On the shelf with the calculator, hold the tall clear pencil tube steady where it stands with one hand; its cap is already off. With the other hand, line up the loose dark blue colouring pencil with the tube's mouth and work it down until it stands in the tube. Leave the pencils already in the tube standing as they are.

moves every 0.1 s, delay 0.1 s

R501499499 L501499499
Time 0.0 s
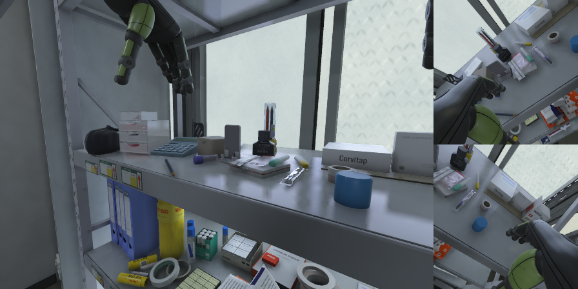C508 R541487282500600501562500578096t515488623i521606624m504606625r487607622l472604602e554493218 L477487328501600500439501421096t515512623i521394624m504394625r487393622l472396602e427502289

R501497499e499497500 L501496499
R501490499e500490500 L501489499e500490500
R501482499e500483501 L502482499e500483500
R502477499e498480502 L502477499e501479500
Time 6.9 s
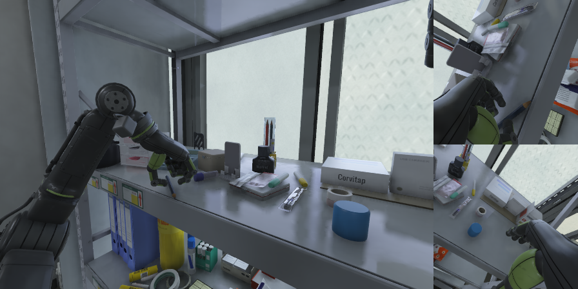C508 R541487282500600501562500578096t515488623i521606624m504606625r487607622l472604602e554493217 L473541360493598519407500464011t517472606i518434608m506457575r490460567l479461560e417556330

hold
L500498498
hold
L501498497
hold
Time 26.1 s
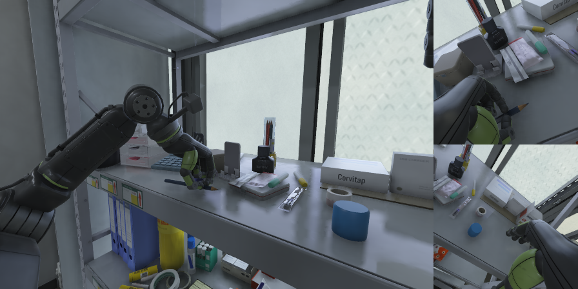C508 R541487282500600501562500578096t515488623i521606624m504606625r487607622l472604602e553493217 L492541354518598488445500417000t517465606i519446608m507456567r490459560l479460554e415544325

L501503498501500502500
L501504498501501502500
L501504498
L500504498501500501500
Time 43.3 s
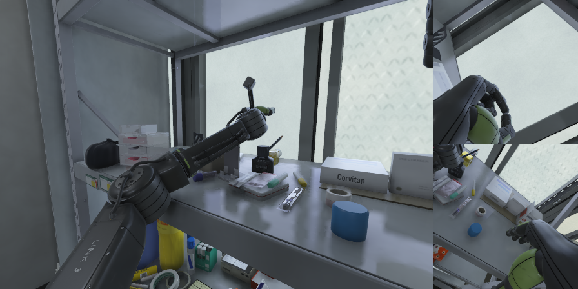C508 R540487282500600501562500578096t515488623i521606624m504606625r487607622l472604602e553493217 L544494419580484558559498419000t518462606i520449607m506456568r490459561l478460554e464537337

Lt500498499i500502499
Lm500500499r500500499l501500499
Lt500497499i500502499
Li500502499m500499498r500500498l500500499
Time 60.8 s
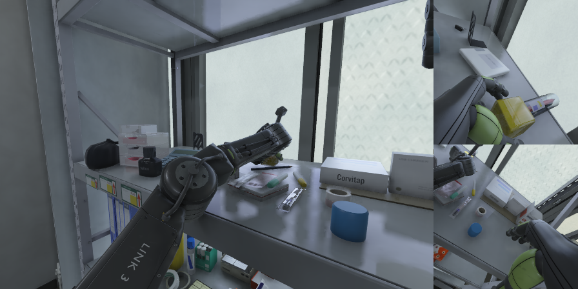C508 R540487282500600501562500578096t515488623i521606624m504606625r487607622l472604602e553493217 L548536427556552565576500435076t515499625i523408625m507408625r490459565l478461560e487531328

Lt500496500i500505500m500505500
hold
Lt500496500i500505500m500505500
Lt500496500i500505500m500505500
Lt500496500i500505500m500505500
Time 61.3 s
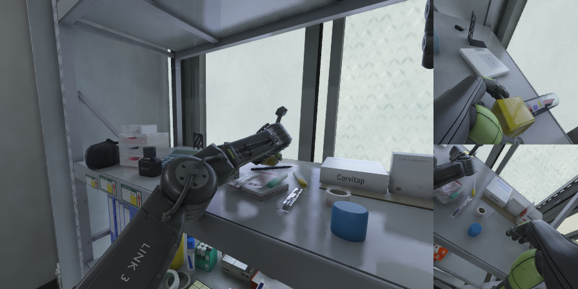C508 R540487282500600501562500578096t515488623i521606624m504606625r487607622l472604602e553493217 L548536427556552565576500435067t515495625i523413625m507413625r490459565l478461560e487531328

Lt500496500i500505500m500505500
Lt500496500i500505500m500505500
Lt500496500i500505500m500505500
Lt500496500i500505500m500505500
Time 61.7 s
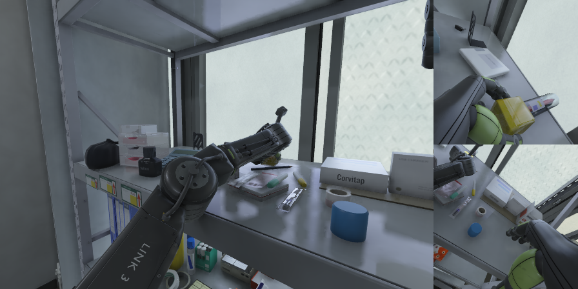C508 R540487282500600501562500578096t515488623i521606624m504606625r487607622l472604602e553493217 L548536427556552565576500435056t515491625i523420625m507419625r490459565l478461560e487531328

Lt500501500i501500500m500505500
Lt501500500m500501500
Lt500492500i500503500m500502499l501500499
Lt501484498i499507499m499505498r500500497l501500497
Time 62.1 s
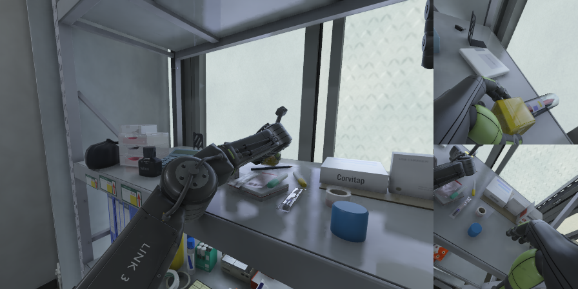C508 R540487282500600501562500578096t515488623i521606624m504606625r487607622l472604602e553493217 L548535427556552565576500435054t515491625i524421625m507423626r490459565l478461560e487531328

Lt501481498i499509499m499508498
Lr500500497l501500497
Lt501482498i499511499m500510498r500500497l501500497
hold
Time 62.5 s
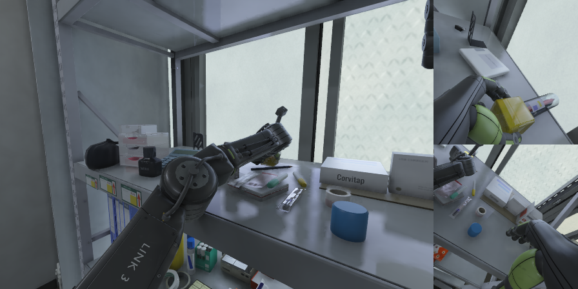C508 R540487282500600501562500578096t515488623i521606624m504606625r487607622l472604602e553493217 L548535427556552565576500435050t515488624i524422625m506423625r490460562l479461556e487531328

Lr500500497l500500498
hold
Lr500499497l500500498
L500497498501501499500
L500495497503501498500
L499493497503500497500r499499499l500499499e495501503
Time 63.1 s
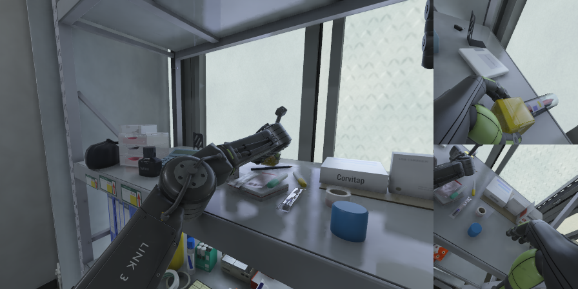C508 R540487282500600501562500578096t515488623i521606624m504606625r487607622l472604602e553493217 L548535427557551565575500434050t515488624i524423626m506424625r491459557l479461553e486531328

L500492497503500497500e497503503
L500493498503500497500e497503503
L500493498503500497500r500499499l500499499e497502502
L500494498503500498500e497502502
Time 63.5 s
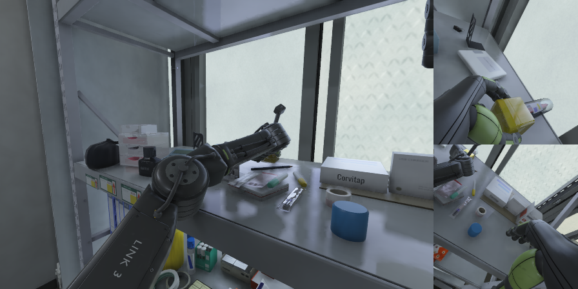C508 R540487282500600501562500578096t515488623i521606624m504606625r487607622l472604602e553493217 L548532427559545567575500434050t515488624i524423626m506424625r490458557l479460552e483531329

L500493497503500498500e497501502
L500493497503500497500
L500492498504500497500
L500493498504500497500
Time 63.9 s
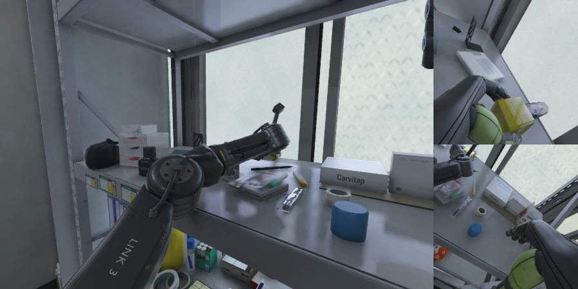C508 R540487282500600501562500578096t515488623i521606624m504606625r487607622l472604602e553493217 L548530427561540569575500434050t515488624i524423626m506424625r490457556l478459551e481531330

L500493497503500497500
L499493497503500498500
L499492497503500498500
L499491497504500497500e497503503
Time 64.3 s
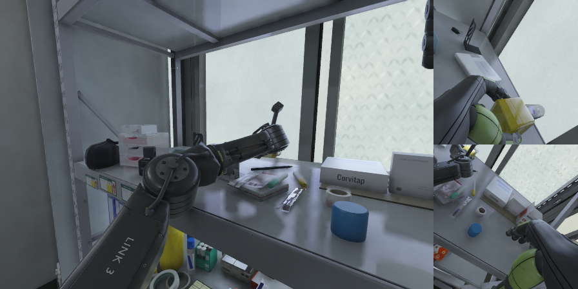C508 R540487282500600501562500578096t515488623i521606624m504606625r487607622l472604602e553493217 L548527427562534571575500434050t515488624i524423626m506424625r490457556l478459551e480530330

L499488497505500496500e496504504
L499488496505500495500
L499488496505500495500
L499488496505500496500
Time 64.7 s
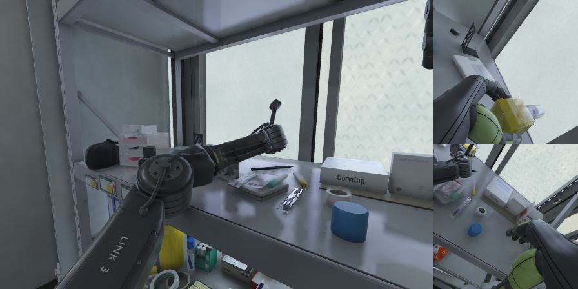C508 R540487282500600501562500578096t515488623i521606624m504606625r487607622l472604602e553493217 L547523427564525573575500434050t515488624i524423626m506424625r490457556l478459551e477531331

L499488496505500496500
L500488496505500496500e498504502
L500489497504500496500e499505503
L499494498
